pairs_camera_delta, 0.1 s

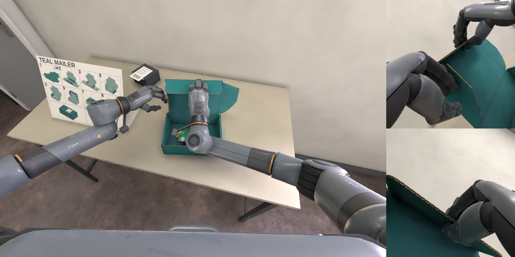R 10 -158 648, 4 -64 77, 0 -77 -64, 0, tips 17 40 123, 24 55 126, 6 56 124, -13 54 121. L -132 -102 684, 51 11 86, -60 75 26, 21, tips 17 -28 123, 25 -66 125, 6 -65 124, -14 -65 121. Base. Head 1 55. Camera 1490, 0 -57 -82

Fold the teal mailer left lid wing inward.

R: position x=+0 y=+4 z=+8 rotation rx=-1.7 ry=-0.1 rz=+0.1 thumb thumb_x=+4 thumb_y=+21 thumb_z=-9 index index_x=-1 index_y=-17 index_z=-7 middle middle_x=+0 middle_y=-8 middle_z=-3 ring ring_x=+0 ring_y=-4 ring_z=-2 | L: position x=-11 y=-4 z=+4 rotation rx=+0.0 ry=+4.0 rz=+5.7 grip=+1 thumb thumb_x=+0 thumb_y=+0 thumb_z=+0 index index_x=+0 index_y=-2 index_z=+0 middle middle_x=+0 middle_y=+1 middle_z=+0 ring ring_x=+0 ring_y=+0 ring_z=+0 | base forward=+0 left=+0 turn_left=+0.0
